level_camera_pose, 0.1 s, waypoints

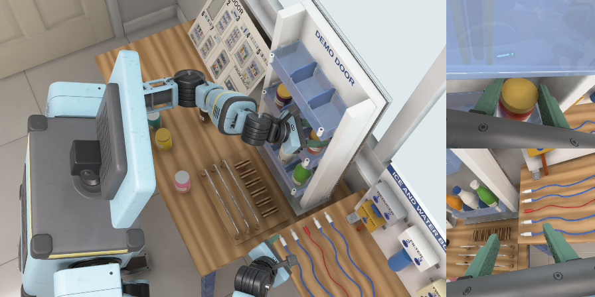R 218 1405 368, 49 66 57, 61 21 -76, 65. L 321 1290 669, 92 37 14, 15 0 -99, 50. Base. Camera 1712, 3 90 43, 100 -4 0
R554851342549566557561521424065 L580822417592537514515500401050 B500500500

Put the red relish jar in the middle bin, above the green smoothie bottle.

R554851342549566556561520423065 L580826417592537488487500401040
